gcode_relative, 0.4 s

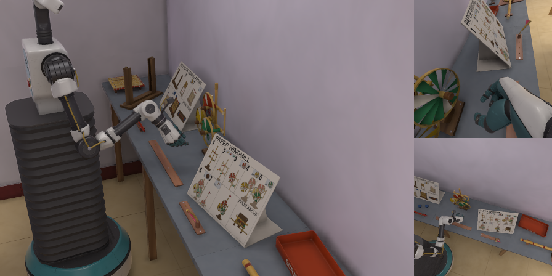R 494 -369 927, 72 22 -66, -6 -93 -37, 14, tips 15 27 124, 15 67 125, 7 44 71, -10 40 65, -21 39 59. Base. Camera -218 -2075 1917, 38 80 -47, 90 -43 1

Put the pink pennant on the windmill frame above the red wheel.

G91 G1 X-32.1 Y-71.2 Z-16.7 A-18.8 B7.9 C4.3 S14.2
M100 (middle) -1.0 -0.1 1.2
